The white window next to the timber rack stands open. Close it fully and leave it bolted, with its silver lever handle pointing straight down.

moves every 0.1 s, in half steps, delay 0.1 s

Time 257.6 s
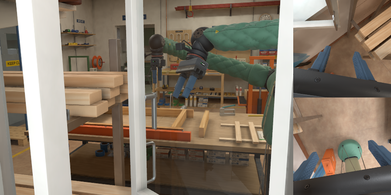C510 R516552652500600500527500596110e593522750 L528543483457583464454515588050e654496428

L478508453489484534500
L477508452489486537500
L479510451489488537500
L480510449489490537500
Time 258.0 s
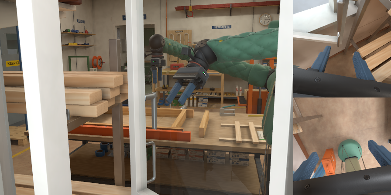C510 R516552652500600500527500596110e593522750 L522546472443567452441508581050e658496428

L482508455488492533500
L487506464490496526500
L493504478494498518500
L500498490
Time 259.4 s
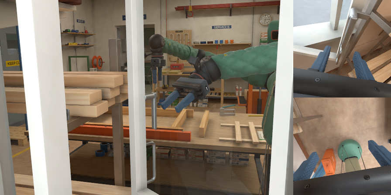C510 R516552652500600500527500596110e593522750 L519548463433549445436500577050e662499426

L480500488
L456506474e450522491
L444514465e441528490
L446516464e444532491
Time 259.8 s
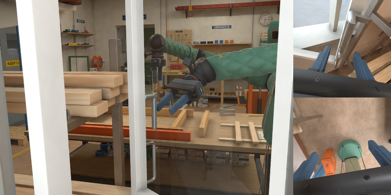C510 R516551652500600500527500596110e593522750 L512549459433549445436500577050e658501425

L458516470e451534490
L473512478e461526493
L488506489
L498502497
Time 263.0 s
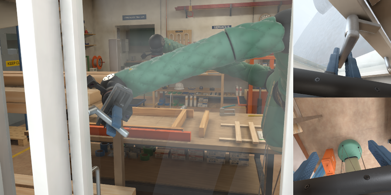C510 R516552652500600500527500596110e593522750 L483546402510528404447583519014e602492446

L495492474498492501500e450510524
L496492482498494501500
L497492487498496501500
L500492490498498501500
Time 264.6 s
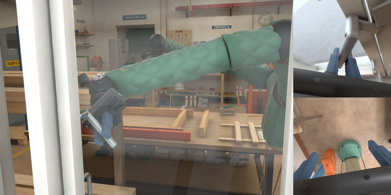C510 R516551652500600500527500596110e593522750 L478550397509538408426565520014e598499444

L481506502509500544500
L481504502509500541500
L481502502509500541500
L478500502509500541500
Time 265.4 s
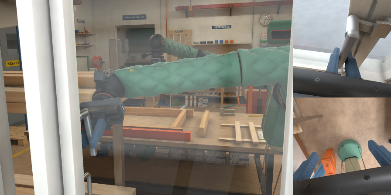C510 R516551652500600500527500596110e593522750 L469554399483549414404511525014e604513434

L487492500504500525500
L496492498502498512500
hold
L498492497501500504500
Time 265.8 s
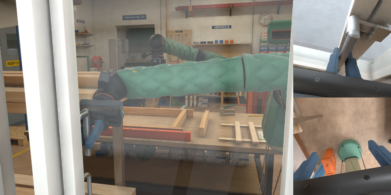C510 R516551652500600500527500596110e593522750 L467554399477549416403498525014e606517432

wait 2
L499494498500500503540
L500492500500500503540
L501488504501500504540
L504486515501500504540
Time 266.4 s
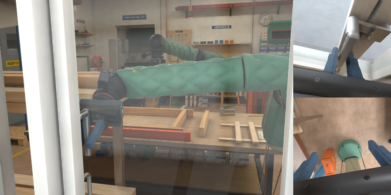C510 R516551652500600500527500596110e593522750 L466553399477549416403498525031e606517432

L517474540500500503524
L527458566
L533444584
L532444589
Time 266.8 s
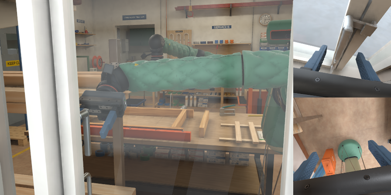C510 R516552652500600500527500596110e593522751 L468548409476548416403496525065e607516432

L526450579
L519464559
L510480533
hold
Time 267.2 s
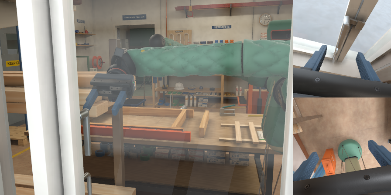C510 R516551652500600500527500596110e593522750 L473540423476548416403496525065e609510433

hold
L507494499
hold
hold
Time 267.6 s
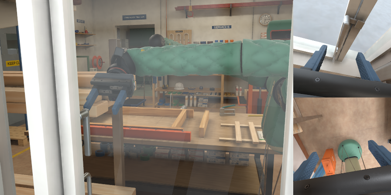C510 R516551652500600500527500596110e593522750 L473540423476549416403496525065e609510433

hold
hold
hold
hold
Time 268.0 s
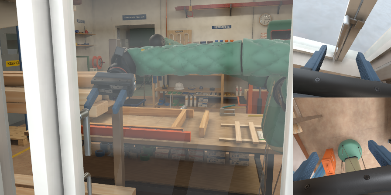C510 R516551652500600500527500596110e593522750 L473539424476549416403496525065e609510433

hold
L506494501
hold
hold
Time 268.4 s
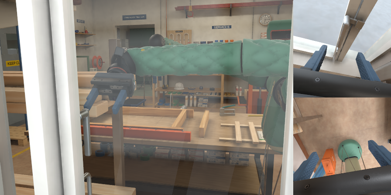C510 R516551652500600500527500596110e593522750 L473539424476549416403496525065e609510433

hold
hold
hold
hold
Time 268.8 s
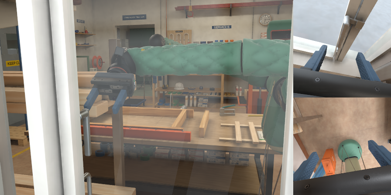C510 R516551652500600500527500596110e593522750 L473539424476549416403496525065e609510433

done
